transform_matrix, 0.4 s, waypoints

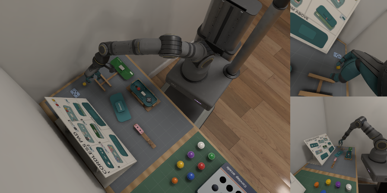R 433 -369 69, 5 10 -99, 86 -51 -1, 17, tips 13 18 104, 13 60 105, 6 36 62. Base. Camera 749 165 1275, -31 -21 -93, -61 79 3
matrix: 0.509 0.859 0.048 0.433 0.853 -0.511 0.104 -0.369 0.114 -0.012 -0.993 0.069; gripper: 0.017; thumb: 0.013 0.018 0.104; index: 0.013 0.060 0.105; middle: 0.006 0.036 0.062
base: 0.000 0.000 0.000

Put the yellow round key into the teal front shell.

matrix: 0.646 0.756 0.108 0.466 0.745 -0.655 0.129 -0.421 0.168 -0.003 -0.986 0.029
